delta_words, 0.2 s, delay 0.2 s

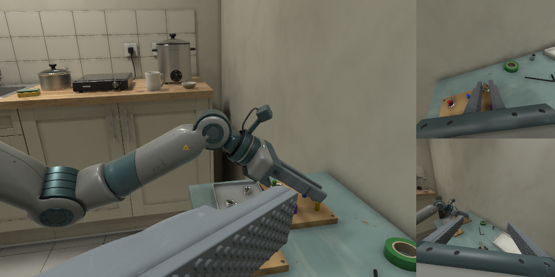R 78 75 52, 60 22 77, 78 6 -62, 128. L 220 310 518, 84 55 -4, -4 0 -100, 20. Camera 1172, -1 34 94, 100 2 0

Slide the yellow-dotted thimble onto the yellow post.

R left 1 tipaway 0 L right 6 down 4 away 2 tipaway 0 close 20
